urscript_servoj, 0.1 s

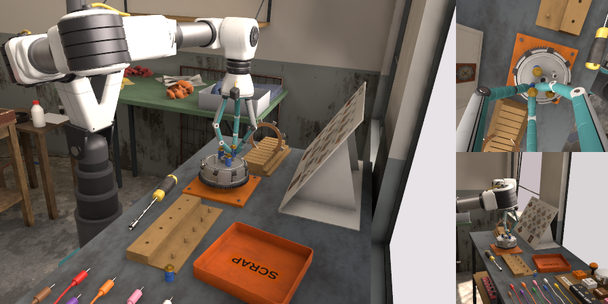R joints 109 26 -92 115 103 -89 -81, 506 9 112, 0 0 -100, -98 19 0, 11, tips 0 -11 199, 11 6 200, -11 6 199. Torso joints 293. Base. Camera 848 -803 482, -37 84 -40, 91 42 4
servoj([1.8987, 0.4489, -1.6067, 2.0001, 1.7977, -1.5490, -1.4052])
rq_move(238)
set_thumb([0.000, -0.011, 0.199])
set_index([0.011, 0.006, 0.200])
set_middle([-0.011, 0.006, 0.199])
set_torso([0.293])
set_base([0.000, 0.000, 0.0000])

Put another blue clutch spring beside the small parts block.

servoj([1.9270, 0.4478, -1.5775, 1.9834, 1.8381, -1.5792, -1.4141])
rq_move(255)
set_thumb([0.000, -0.002, 0.196])
set_index([-0.003, -0.002, 0.194])
set_middle([0.001, 0.000, 0.194])
set_base([0.000, 0.000, 0.0001])
